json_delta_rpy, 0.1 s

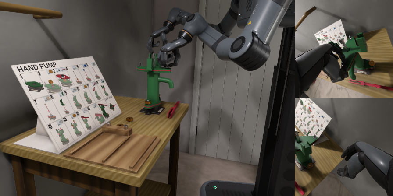R 508 -192 265, -2 16 -99, 99 13 0, 38, tips 17 19 123, 26 74 125, 6 74 125, -13 40 66. L 439 27 205, 5 -5 -100, -92 -38 -3, 2, tips 18 -32 108, 25 -57 109, 6 -45 63, -14 -43 56. Base. Camera 396 1016 326, 13 -96 -26, -99 -14 1

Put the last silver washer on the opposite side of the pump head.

{"left": {"thumb": {"thumb_x": 0.0, "thumb_y": 2.0, "thumb_z": 2.0}, "index": {"index_x": 0.0, "index_y": -2.0, "index_z": 0.0}}}
